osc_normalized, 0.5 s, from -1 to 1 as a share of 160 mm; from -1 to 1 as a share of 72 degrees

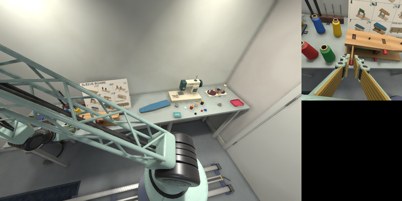R 756 166 122, 42 -48 -77, -75 -66 0, 13. Base. Camera 30 146 850, 44 -56 -70, -79 -61 0

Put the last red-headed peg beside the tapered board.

[-0.017, 0.014, -0.002, -0.002, -0.001, 0.010, 1.00, 0.000, 0.000, 0.000]
